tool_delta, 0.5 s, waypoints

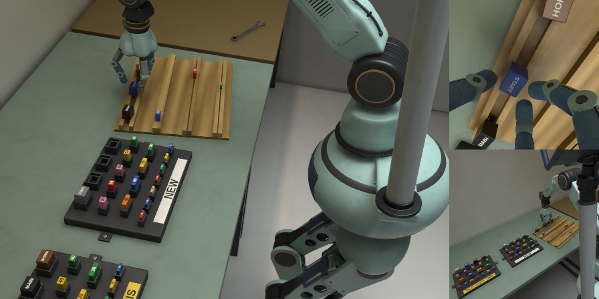R -166 799 1186, 0 100 0, 100 0 -10, 28, tips 0 -39 147, 12 7 146, -11 7 147. Base. Camera 864, 4 65 76, 100 -7 0

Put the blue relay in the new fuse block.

R500500518500500500501t500500500i500500500m499500500 B500500500
